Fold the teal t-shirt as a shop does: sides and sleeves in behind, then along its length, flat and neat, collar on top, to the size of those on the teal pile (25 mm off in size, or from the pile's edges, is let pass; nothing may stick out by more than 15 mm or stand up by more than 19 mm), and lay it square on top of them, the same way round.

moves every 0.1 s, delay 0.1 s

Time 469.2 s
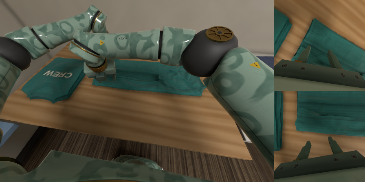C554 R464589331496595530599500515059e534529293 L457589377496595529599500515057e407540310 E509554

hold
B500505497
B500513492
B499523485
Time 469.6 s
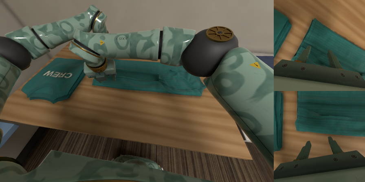C554 R464589331496595530599500515059e534529294 L457589377496595530599500515057e407540310 E509554

B499531480
B499539475
B499545471
B499550467
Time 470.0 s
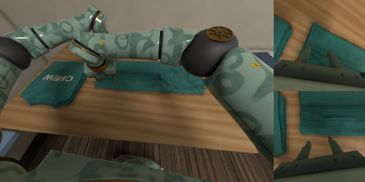C554 R464589331496595530599500515059e536529294 L457589377496595530599500515057e408539309 E509554

B499553466
B499555464
B499554465
B499553466
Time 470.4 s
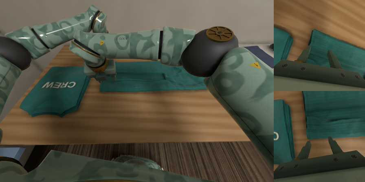C554 R464589331496595530599500515059e536529294 L457589377496595529599500515057e409539309 E509554

B499549469
B499543472
B499536477
B499528482
